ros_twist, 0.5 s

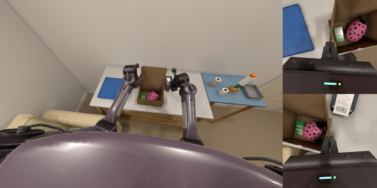R 581 -145 993, 36 12 -93, 34 -94 0, 2. L 578 115 992, 24 -7 -97, -32 -95 0, 2. Base. Camera 124 9 1605, 52 7 -85, 13 -99 0

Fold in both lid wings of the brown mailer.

right_twist: {linear: {x: -0.031, y: 0.050, z: -0.021}, angular: {x: 0.04, y: -0.23, z: -0.61}}
right_gripper: {position: 0.000}
left_twist: {linear: {x: -0.029, y: -0.051, z: -0.022}, angular: {x: -0.03, y: -0.23, z: 0.61}}
left_gripper: {position: 0.000}
cmd_vel: {linear: {x: 0.000, y: 0.000}, angular: {z: 0.000}}
